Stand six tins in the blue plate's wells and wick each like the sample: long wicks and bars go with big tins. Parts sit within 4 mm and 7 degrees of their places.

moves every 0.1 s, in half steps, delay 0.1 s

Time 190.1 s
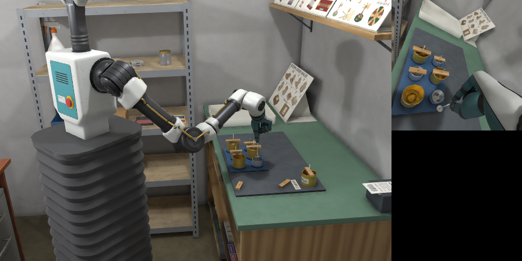C522 R558672654501600500543500590000t515537625i517551625m506544572r490540565l478539559e485647590

R419500534
R434504526
R453508517
R472508510
hold
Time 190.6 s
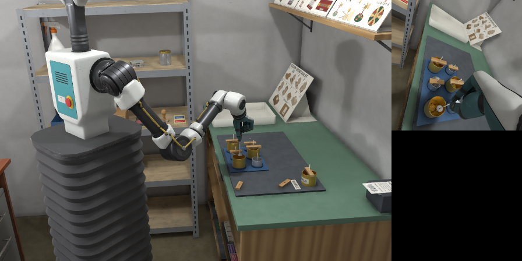C522 R543674660500600500543500590000t515537625i517551625m506544572r490540565l478539559e475654593

R496500501
hold
hold
R500498508
R502504515
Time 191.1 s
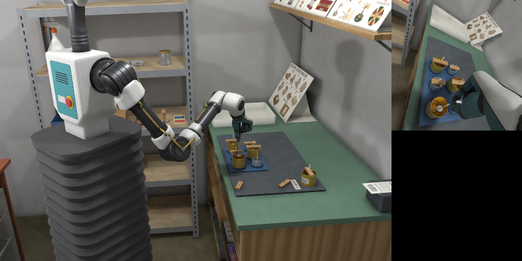C522 R543675661500600500543500590000t515537625i517551625m506544572r490540565l478539559e475654594

R500520513
R498534506
R498546501
R498548499
R498538499
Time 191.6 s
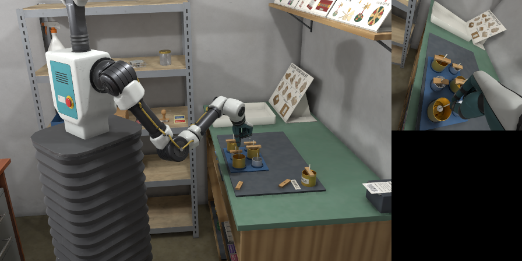C522 R543684663500600500543500591000t515537625i517551625m506544572r490540565l478539559e473655596

R498524499
R498510499
hold
hold
Rt501502499
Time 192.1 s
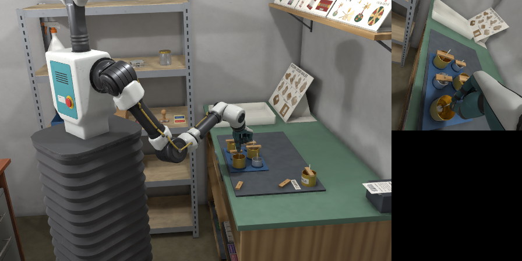C522 R544688663500600500543500590000t515537625i517551625m506544572r490540565l478539559e472656595

Rt500501500i500501500
R496494501t500499500
R496490501t500497500i500504501
R497480497t500496500i499507502
R497472489502500499500t500484499i497522500m500500501r500500501
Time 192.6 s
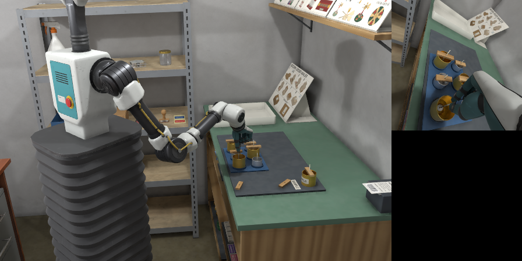C522 R543687662500600500543500590000t515534625i517552626m506544572r490540565l478539559e472656595

R495474461t500475499i497532500l500500501
R491484431500498500500t500472499i499527499m500500502
R489492403500496500500t500484500i500520499
R488496392500496500500
R488502388500496500500
